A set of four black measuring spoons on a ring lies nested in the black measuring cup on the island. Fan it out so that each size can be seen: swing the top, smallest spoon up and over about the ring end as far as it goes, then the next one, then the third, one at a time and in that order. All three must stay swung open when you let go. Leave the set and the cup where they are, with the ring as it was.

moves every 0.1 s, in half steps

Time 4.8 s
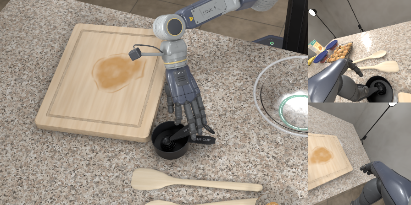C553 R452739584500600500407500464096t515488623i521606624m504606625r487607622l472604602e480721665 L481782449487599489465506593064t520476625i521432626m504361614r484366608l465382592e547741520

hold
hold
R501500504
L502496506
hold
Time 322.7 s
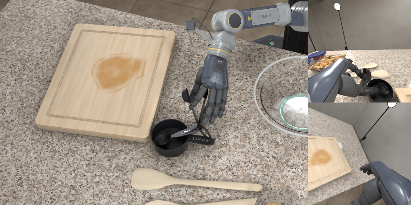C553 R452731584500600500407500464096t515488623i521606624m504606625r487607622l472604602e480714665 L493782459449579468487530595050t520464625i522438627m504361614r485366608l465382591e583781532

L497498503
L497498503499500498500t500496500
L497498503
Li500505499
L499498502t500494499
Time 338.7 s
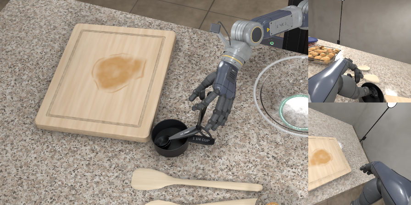C553 R452731584500600500407500464096t515488623i521606624m504606625r487607622l472604602e480713665 L495781457424561477485519597063t520477627i521436626m504361614r485366608l465382591e589786538

L489474505498500494500t500498498i500496500
L488464508499500490500t501496498i500496500e489476468
L489456505500500485500
L493448498500500477500
L497444490500498471500
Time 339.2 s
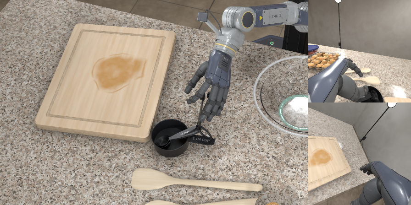C553 R452731584500600500407500464096t515488623i521606624m504606625r487607622l472604602e480714665 L492770457434572476488521597062t520473625i521431626m504361614r485366608l465382591e586779529

L508450479501498466500
L520462467500500465500
L533486457500500471500e496452466
L541510453500498479500e509472481
L542534457499498490500e518498497
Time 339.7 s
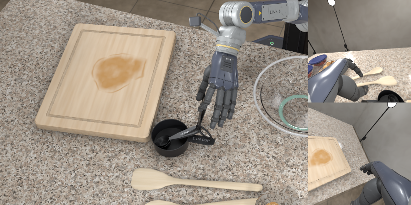C553 R452731584500600500407500464096t515488623i521606624m504606625r487607622l472604602e480714665 L500767446455586476492523597062t521473625i521431626m504361614r485366608l465382591e583765519

L540550466
L534562480
L528566490
L522564498
L518560503
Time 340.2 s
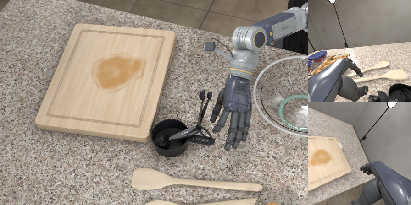C553 R452731584500600500407500464096t515488623i521606624m504606625r487607622l472604602e480714665 L508785441455586476492523597062t521473625i521431626m504361614r485366608l465382591e589773524

L510554507e511520518
L507548508
L502540508
L500532506
L497524505
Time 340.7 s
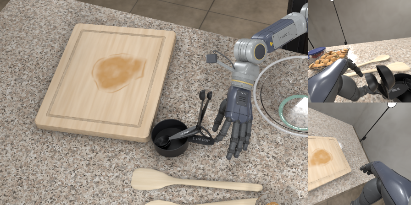C553 R452731584500600500407500464096t515488623i521606624m504606625r487607622l472604602e480714665 L509797442455586476492523597062t521473625i521431626m504361614r485366608l465382591e590778528

L497518505
hold
hold
hold
L500496500
L499496498
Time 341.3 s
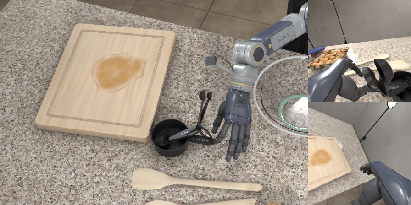C553 R452731584500600500407500464096t515488623i521606624m504606625r487607622l472604602e480714665 L508799442455586476492523597062t521473625i521431626m504361614r485366608l465382591e590779529

L499498496
L497498497
L498498499
L498496499
L497496497
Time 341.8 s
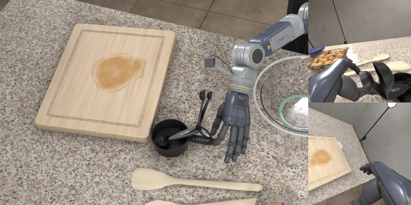C553 R452731584500600500407500464096t515488623i521606624m504606625r487607622l472604602e480714665 L507799441455586476492523597062t521473625i521431626m504361614r485366608l465382591e589778528

L497496497
L497498497
L497498497
L498498499
L499498498
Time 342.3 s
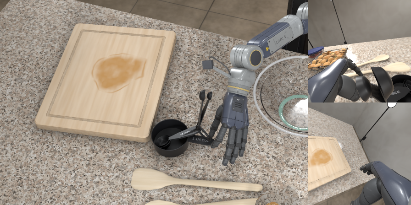C553 R452731584500600500407500464096t515488623i521606624m504606625r487607622l472604602e480714665 L506799439455586476492523597062t521473625i521431626m504361614r485366608l465382591e588777527

L499496496
L497496497
L498498499
L498498501
hold
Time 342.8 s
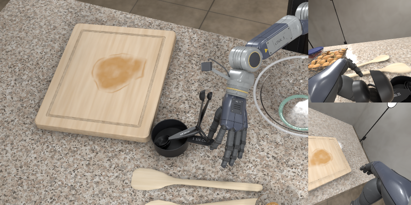C553 R452731584500600500407500464096t515488623i521606624m504606625r487607622l472604602e480714665 L505799438455586476492523597062t521473625i521431626m504361614r485366608l465382591e587776526

hold
hold
L501498502
hold
L498498501
hold
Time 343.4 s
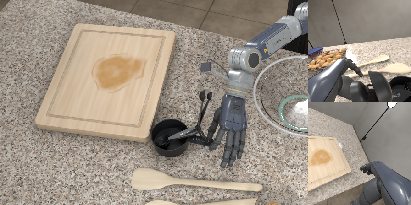C553 R452731584500600500407500464096t515488623i521606624m504606625r487607622l472604602e480714665 L504799438455586476492523597062t521473625i521431626m504361614r485366608l465382591e586775526

hold
hold
L505494503
L509488504
L511482503
L508474500499502498500
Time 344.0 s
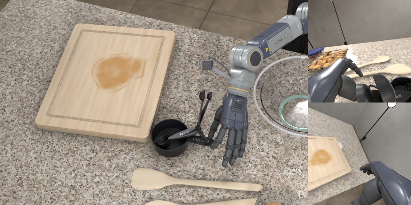C553 R452731584500600500407500464096t515488623i521606624m504606625r487607622l472604602e480714665 L506797438455586476492523597062t521473625i521431626m504361614r485366608l465382591e587775526

L502466493
L492462488499500496500e489470476
L479462485500498492500
L468460484499498490500
L455460488498498486500
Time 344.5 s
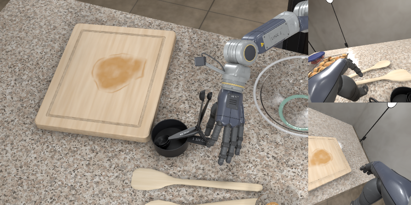C553 R452731584500600500407500464096t515488623i521606624m504606625r487607622l472604602e480714665 L503789434459588475493524597062t521473625i521431626m504361614r485366608l465382591e582767520

L441466492497498482500
L432474503496496480500
L430484516496496480500
L432496530494498481500
L439508541495498483500
